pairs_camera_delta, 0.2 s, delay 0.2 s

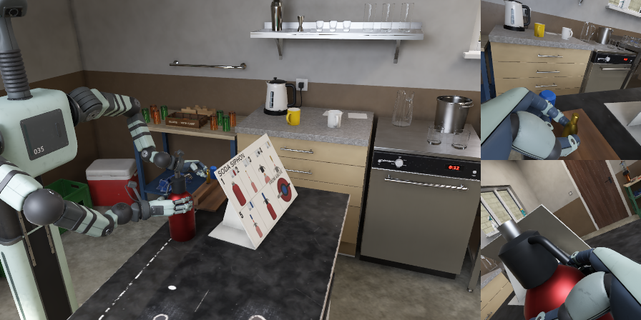R -215 131 1290, 42 -24 88, 91 15 -39, 76, tips 13 -3 105, 19 82 105, 5 89 105, -10 92 102. L -147 63 1625, 79 60 -10, -37 34 -86, 7, tips 12 -25 104, 13 -53 105, 6 -37 58, -9 -34 51. Base. Camera 788, -2 -92 -40

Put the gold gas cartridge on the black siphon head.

R: position x=+1 y=+2 z=-1 rotation rx=+0.0 ry=+0.0 rz=+0.2 grip=-15 thumb thumb_x=+0 thumb_y=+34 thumb_z=-2 index index_x=-3 index_y=-17 index_z=+1 middle middle_x=-1 middle_y=-9 middle_z=+1 ring ring_x=+1 ring_y=-6 ring_z=+2 | L: position x=+11 y=-16 z=-32 rotation rx=-7.6 ry=-1.0 rz=+2.8 grip=-7 thumb thumb_x=+1 thumb_y=-4 thumb_z=+0 index index_x=+0 index_y=+3 index_z=-1 middle middle_x=+0 middle_y=+0 middle_z=-1 ring ring_x=+0 ring_y=-1 ring_z=-1 | base forward=+0 left=+0 turn_left=+0.0
